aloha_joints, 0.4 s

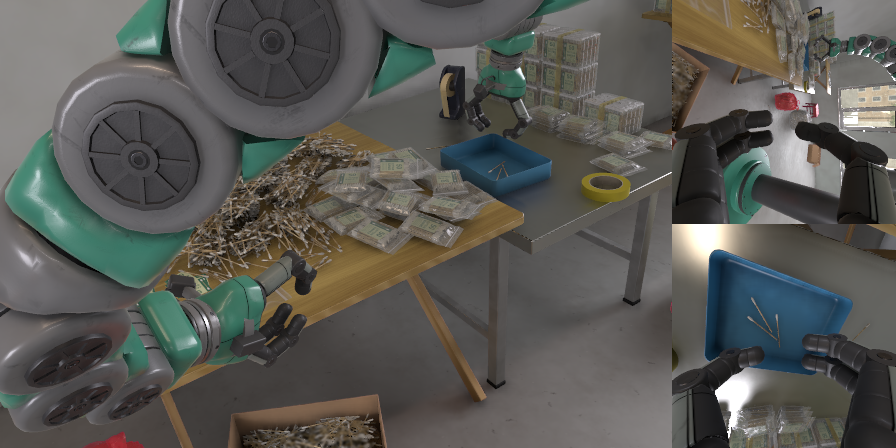R joints 4 31 5 7 1 17 -13, 830 -364 539, 16 -4 -99, 99 -1 16, 37, tips 0 -28 129, 12 26 131, -12 25 131. L joints 19 32 12 9 50 33 20, 666 317 623, 11 -91 -41, -23 -42 88, 21, tips 0 20 130, 12 -19 130, -12 -18 131. Camera 236 640 1029, 64 -58 -50, -72 -69 -12
[0.330, 0.561, 0.204, 0.159, 0.881, 0.570, 0.350, 0.17, 0.000, 0.020, 0.130, 0.012, -0.019, 0.130, -0.012, -0.018, 0.131, 0.073, 0.548, 0.080, 0.114, 0.015, 0.292, -0.222, 0.29, 0.000, -0.028, 0.129, 0.012, 0.026, 0.131, -0.012, 0.025, 0.131]

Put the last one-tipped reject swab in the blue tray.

[0.330, 0.560, 0.204, 0.159, 0.880, 0.570, 0.349, 0.17, 0.000, 0.020, 0.130, 0.012, -0.019, 0.130, -0.012, -0.018, 0.130, 0.068, 0.518, 0.084, 0.136, -0.004, 0.293, -0.216, 0.29, 0.000, -0.028, 0.129, 0.012, 0.026, 0.130, -0.012, 0.026, 0.131]
